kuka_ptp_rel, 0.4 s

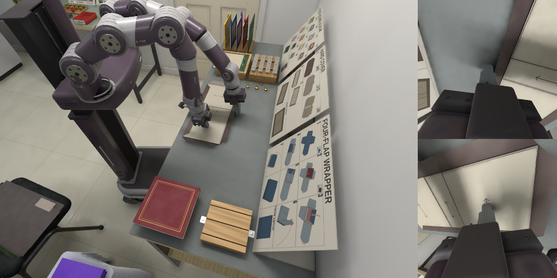R joints -4 58 16 105 -53 -15 75, 439 -114 836, 17 22 -96, -26 -93 -26, 0. L joints -23 78 9 50 -4 31 -80, 599 -27 844, 22 -6 -97, -94 25 -23, 0. Torso joints 799. Base. Camera 495 -797 1604, -4 61 -79, 100 2 -3

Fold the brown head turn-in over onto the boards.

L: PTP_REL {A1 -0.23, A2 -3.98, A3 2.94, A4 4.80, A5 -0.74, A6 -4.06, A7 0.95}
L: GRIP(0.1)
